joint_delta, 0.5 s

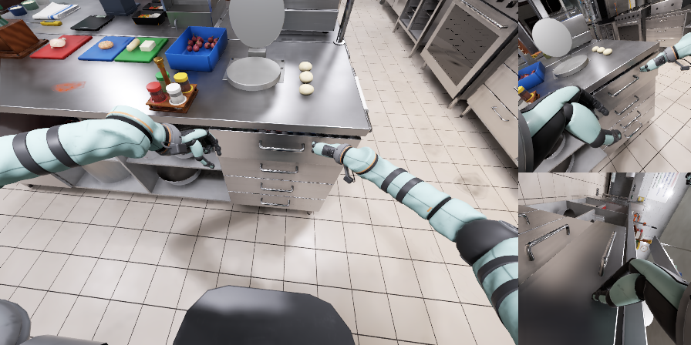R joints 51 40 -53 69 -71 11 62, 670 -147 784, 84 3 -55, 6 99 15, 0, tips 16 35 105, 14 41 105, 5 38 52. L joints 55 77 -50 128 77 -56 83, 461 158 933, -8 -42 -91, -98 19 1, 18, tips 13 -18 104, 13 -61 105, 6 -36 63. Torso joints 215. Base. Head 6 46. Camera 153 8 1326, 57 7 -82, 10 -100 -2

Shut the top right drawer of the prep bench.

R499467542454506537435500t500528486i506476486m500500501 L500500500499500500499501t500501500i499500500m500500500 B500500500 E501500
